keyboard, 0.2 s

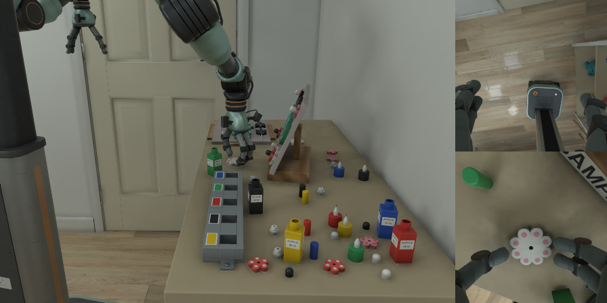R 23 405 1089, 0 100 0, 50 0 -86, 53, tips 0 -35 133, 12 35 134, -12 35 134. L -543 133 1564, 0 100 0, 97 0 -25, 126, tips 0 75 145, 12 -74 147, -12 -74 147. Base. Camera 420, 0 33 94, 100 0 0

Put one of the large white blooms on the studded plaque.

R> f6
